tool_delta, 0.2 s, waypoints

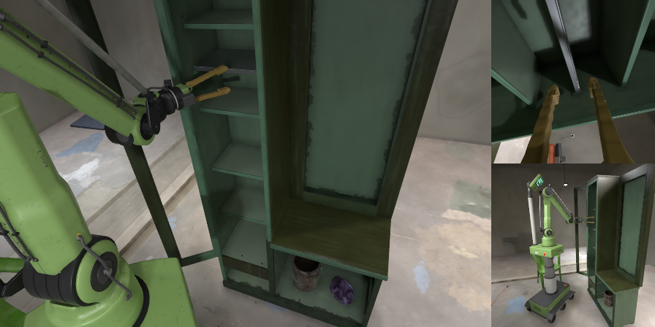R -102 372 934, 79 -1 61, 1 -100 -4, 56. Camera 1639, -5 61 79, 100 9 0

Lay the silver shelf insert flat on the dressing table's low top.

R497503511498501497500
